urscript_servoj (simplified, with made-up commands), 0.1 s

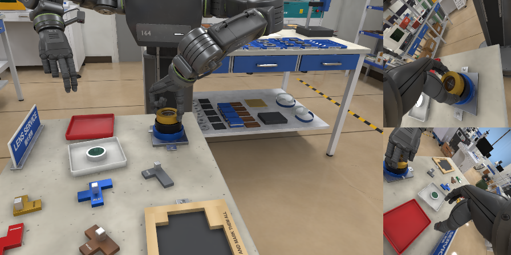R joints 114 54 -115 107 -95 46 -153, 552 -182 147, 0 0 -100, 87 50 0, 58, tips 13 4 105, 20 74 106, 5 75 105, -8 34 55, -18 33 50. L joints 91 21 -102 64 134 -78 -91, 533 48 68, 0 -1 -100, 59 80 -1, 54, tips 13 -5 105, 20 -71 106, 5 -71 106, -8 -34 55, -18 -33 50. Torso joints 654. Base. Camera 1191 106 381, -88 0 -47, -1 100 3
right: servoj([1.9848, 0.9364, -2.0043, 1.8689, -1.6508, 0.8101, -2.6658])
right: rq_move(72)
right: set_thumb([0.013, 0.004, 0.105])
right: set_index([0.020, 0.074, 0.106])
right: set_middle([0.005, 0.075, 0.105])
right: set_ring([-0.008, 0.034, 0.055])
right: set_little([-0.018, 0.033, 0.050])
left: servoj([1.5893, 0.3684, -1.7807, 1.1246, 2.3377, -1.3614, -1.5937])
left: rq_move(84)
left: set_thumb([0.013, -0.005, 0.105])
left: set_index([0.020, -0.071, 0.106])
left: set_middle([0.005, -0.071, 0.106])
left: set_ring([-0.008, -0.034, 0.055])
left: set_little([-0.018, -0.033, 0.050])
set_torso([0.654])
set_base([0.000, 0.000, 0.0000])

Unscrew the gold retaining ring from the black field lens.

right: servoj([1.9843, 0.9355, -2.0043, 1.8685, -1.6509, 0.8099, -2.6655])
right: rq_move(71)
right: set_little([-0.018, 0.033, 0.051])
left: servoj([1.6012, 0.3980, -1.7945, 1.1772, 2.3347, -1.2920, -1.5200])
left: rq_move(129)
left: set_thumb([0.013, -0.008, 0.105])
left: set_index([0.020, -0.072, 0.106])
left: set_middle([0.005, -0.070, 0.106])
left: set_little([-0.017, -0.033, 0.050])
set_base([0.000, 0.000, -0.0002])
